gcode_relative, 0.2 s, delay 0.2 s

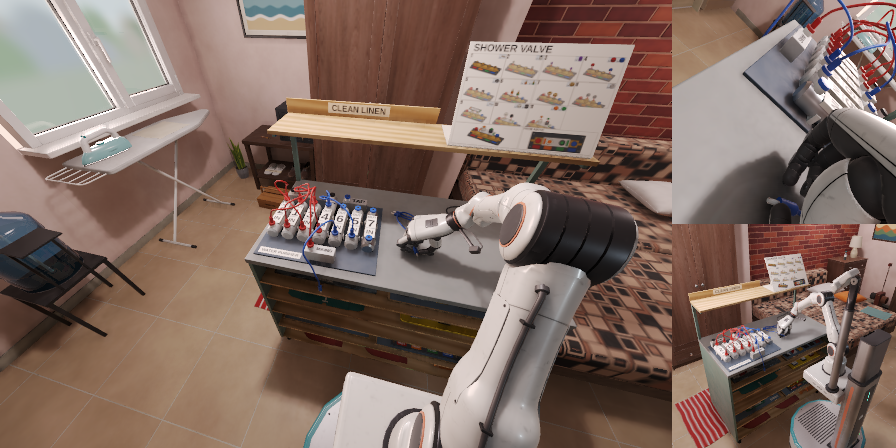R 632 10 865, 14 2 -99, -1 100 2, 11, tips 24 44 154, 25 90 157, 9 62 105, -14 57 94, -30 55 85. Base. Head 14 43. Camera 22 175 1541, 71 17 -69, 23 -97 0

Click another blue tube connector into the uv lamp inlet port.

G91 G1 X-3.3 Y0.3 Z1.8 A-0.1 B7.9 C0.2 S10.7
